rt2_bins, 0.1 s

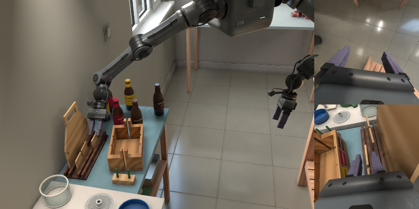R -16 -834 96, 63 -48 -62, -60 -80 0, 30. L 378 -33 122, 6 -35 -94, -81 53 -25, 94. Camera 1255 -1038 1074, -76 33 -56, 43 90 -6

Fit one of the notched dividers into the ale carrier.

0 128 128 128 128 128 128 174 128 128 128 128 128 128 0
